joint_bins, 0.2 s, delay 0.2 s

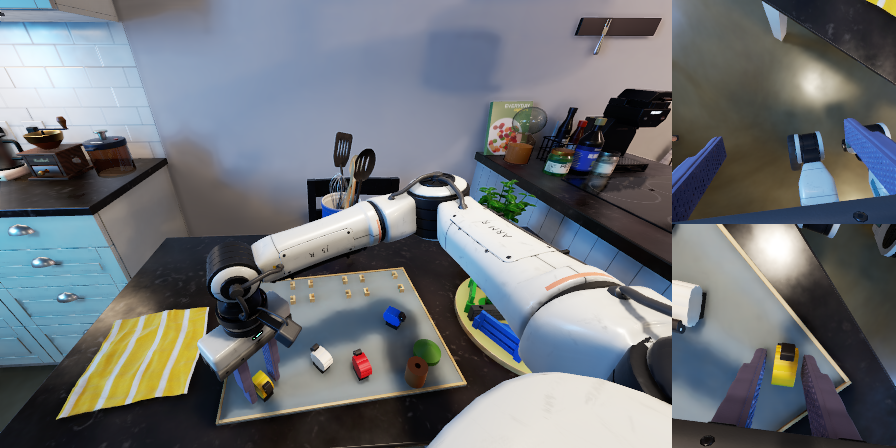R joints 86 38 -97 108 -96 82 -118, 425 -144 37, 0 0 -100, -14 99 0, 38. L joints 105 49 -88 115 104 -98 67, 396 194 200, 0 0 -100, 0 -100 0, 128. Torso joints 304. Base. Head -42 31. Camera 137 -60 526, 64 -57 -51, -67 -74 0

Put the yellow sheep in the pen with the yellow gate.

128 128 128 128 128 128 128 0 128 128 128 128 128 128 128 255 128 128 128 128 128 128
